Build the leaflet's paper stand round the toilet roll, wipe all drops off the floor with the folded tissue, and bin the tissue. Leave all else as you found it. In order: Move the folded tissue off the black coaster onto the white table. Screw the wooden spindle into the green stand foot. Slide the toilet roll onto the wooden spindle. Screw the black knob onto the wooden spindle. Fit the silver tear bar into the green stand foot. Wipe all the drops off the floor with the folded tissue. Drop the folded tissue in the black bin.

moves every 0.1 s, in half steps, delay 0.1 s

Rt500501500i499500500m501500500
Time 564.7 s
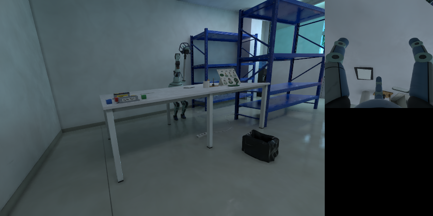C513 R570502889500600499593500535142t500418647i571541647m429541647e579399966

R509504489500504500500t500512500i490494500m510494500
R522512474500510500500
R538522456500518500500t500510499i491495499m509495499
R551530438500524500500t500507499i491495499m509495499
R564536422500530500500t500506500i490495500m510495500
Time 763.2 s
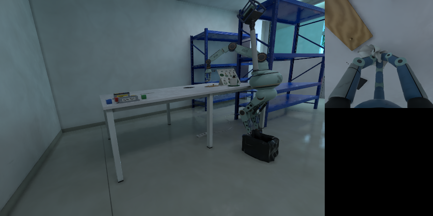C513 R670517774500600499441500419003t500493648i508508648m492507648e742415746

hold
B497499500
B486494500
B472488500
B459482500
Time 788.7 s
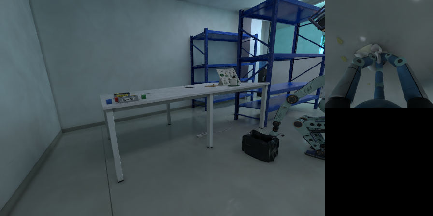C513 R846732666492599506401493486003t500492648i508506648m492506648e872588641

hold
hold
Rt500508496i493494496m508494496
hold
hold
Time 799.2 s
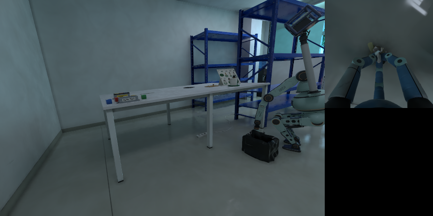C513 R802732687493600502407494464003t500492649i508506648m492506648e826585674

hold
Ri493494495m508494495
Ri494494496m507494496
R500500500
hold
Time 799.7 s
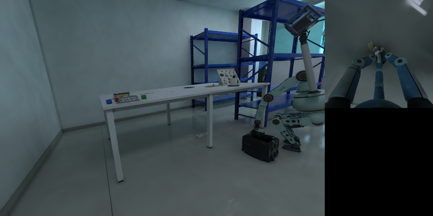C513 R802732687493600502407494464003t500492649i508507648m492506648e826585674

hold
hold
R510500504500502500500
R522502512500504497500
R529502516500506497500
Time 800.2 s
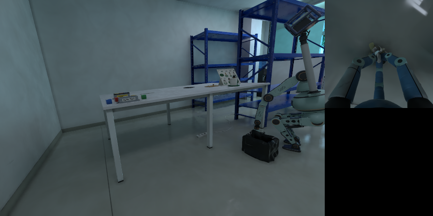C513 R804732688494600502407495465003t500492649i508507648m493506648e827585675

R532500519500508497500t500508496
R534500518500508497500t500509496i493494496m508494496
R534502518500508497500t500508496i494494496m507494496
R532502519499508496500
R534500518499506496500
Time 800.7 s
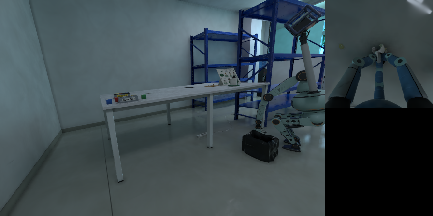C513 R813732693497600502404497472003t500492649i508507648m493506648e830585679

R534500518500506497500t500509496i493494496m508494496
R534500518500508497500t500508496i494494496m507494496
R533500521500508497500
R532500519499506499500
R534502518497506497500
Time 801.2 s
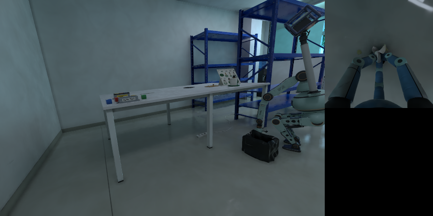C513 R822732698499600502402500478003t500492649i508506648m493506648e834584684

R534502518499508496500
R534502518500508497500
R534500518500508497500t500509496i493494496m508494496
R535500516500508497500m507495496
R535500516500508497500
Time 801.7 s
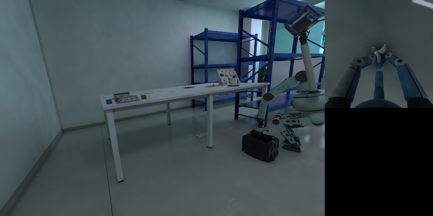C513 R831732703502600501401502485003t500492649i508507648m493506648e839584688

R531500515500506497500
R524500513500504497500
R514500509
R506500503500502500500
hold
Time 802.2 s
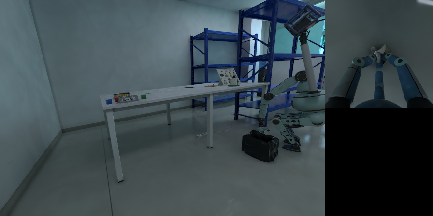C513 R836732706503600501401503489003t500492649i508507648m493506648e841584690

hold
hold
hold
hold
hold
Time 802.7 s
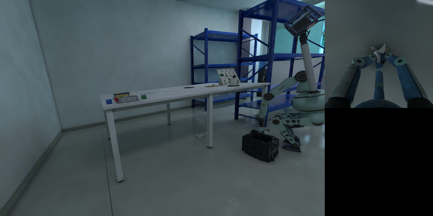C513 R836732706503600501401503489003t500492649i508507648m493506648e841584690

hold
hold
hold
hold
hold
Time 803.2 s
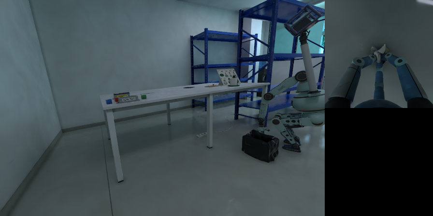C513 R836732706503600501401503489003t500492649i508507648m493506648e841584690

hold
hold
hold
hold
hold
